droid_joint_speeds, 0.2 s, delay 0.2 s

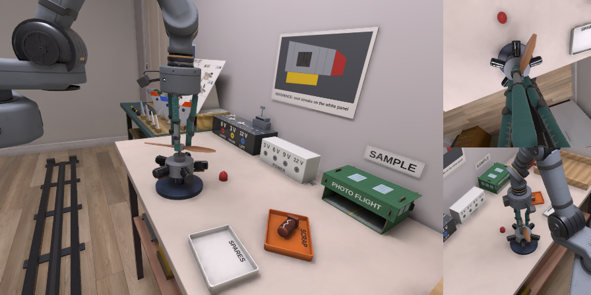R joints 26 12 17 133 -9 35 -47, 411 -227 937, -1 1 -100, 1 -100 -1, 30. Torso joints 776. Base. Camera 20 -674 1155, 74 57 -36, 63 -77 6

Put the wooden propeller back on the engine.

[0.00, 0.00, 0.04, -0.01, 0.01, -0.04, 0.01, 1.00, 0.000, 0.000, 0.000, 0.00]
